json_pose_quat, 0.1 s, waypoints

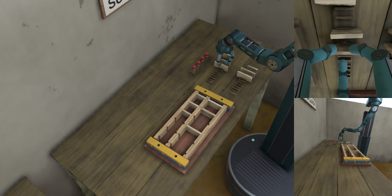R 57 -486 61, 0 0 -100, 29 96 0, 29, tips 0 -23 153, 20 12 153, -20 11 153. Base. Camera 1109 301 1260, -34 -55 -77, -80 60 -7
{"arm": {"position": [0.057, -0.486, 0.061], "rotation": [0.001, 0.147, 0.989, 0.001], "gripper": 0.029, "thumb": [0.000, -0.023, 0.153], "index": [0.020, 0.012, 0.153], "middle": [-0.020, 0.011, 0.153]}, "base": [0.000, 0.000, 0.000]}

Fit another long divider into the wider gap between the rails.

{"arm": {"position": [0.057, -0.487, 0.047], "rotation": [0.002, 0.147, 0.989, 0.002], "gripper": 0.030}, "base": [-0.001, 0.000, 0.000]}
